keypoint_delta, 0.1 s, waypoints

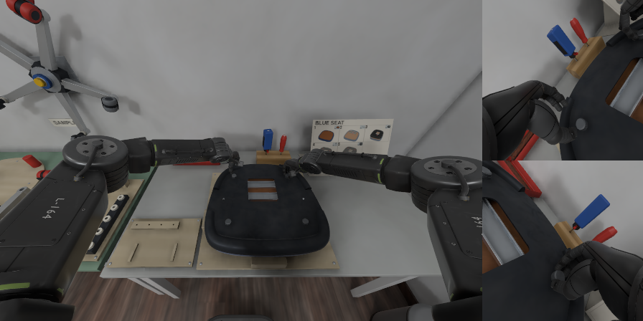R 217 552 507, -1 100 3, -31 -3 95, 13, tips 14 27 103, 21 53 105, 4 53 104, -8 36 47, -18 35 43. L -33 501 506, 1 100 3, -31 4 -95, 37, tips 13 -14 104, 20 -64 105, 5 -64 105, -9 -34 56, -18 -32 50. Base. Head 0 42. Camera 1443, 0 67 74, 100 0 0

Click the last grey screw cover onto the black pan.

R500497500496499513505500488t502526488i497486495m501487494r500500500l501499500 L500499499502500505499500496t500500500i500500500m500500500r500500500l500500500 B499500500 E502501
